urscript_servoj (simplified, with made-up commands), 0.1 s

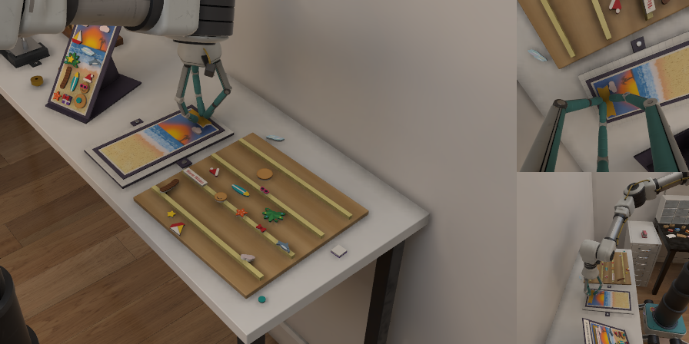R joints 69 -3 -108 67 75 -62 -56, 561 158 35, 4 7 -100, -67 74 3, 8, tips 0 -7 199, 16 11 199, -3 2 199. Torso joints 531. Base. Camera -70 -912 925, 45 62 -65, 81 -59 0
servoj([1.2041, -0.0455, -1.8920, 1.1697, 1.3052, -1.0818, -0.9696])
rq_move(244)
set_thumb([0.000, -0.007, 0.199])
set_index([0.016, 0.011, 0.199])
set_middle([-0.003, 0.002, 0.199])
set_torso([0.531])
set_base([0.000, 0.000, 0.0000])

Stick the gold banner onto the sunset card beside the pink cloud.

servoj([1.2004, -0.0004, -1.9153, 1.2268, 1.2714, -0.9916, -1.0383])
rq_move(255)
set_thumb([0.000, -0.002, 0.197])
set_index([0.012, 0.007, 0.197])
set_middle([0.002, -0.001, 0.196])
